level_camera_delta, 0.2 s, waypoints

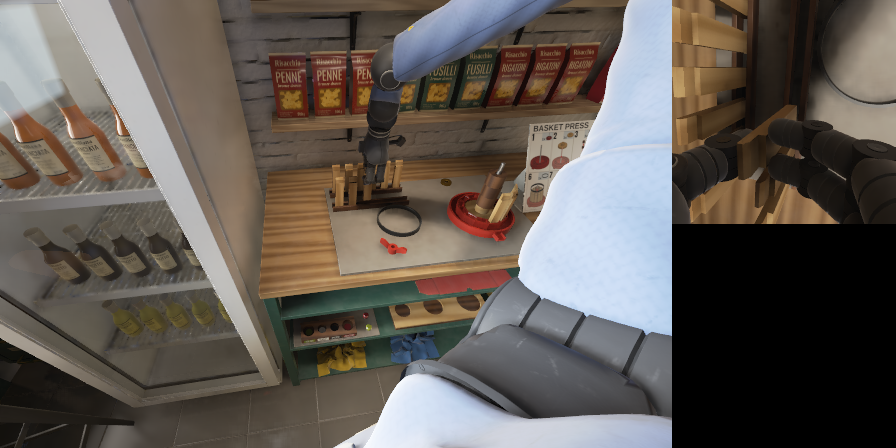R 109 493 747, -3 97 26, 15 26 -95, 7, tips 0 -32 177, 15 -3 169, -15 -2 169. Base. Camera 638, 0 68 73, 100 0 0

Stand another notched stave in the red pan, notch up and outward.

R531474504500491500493t500509498i500494497m500494496 B500500500
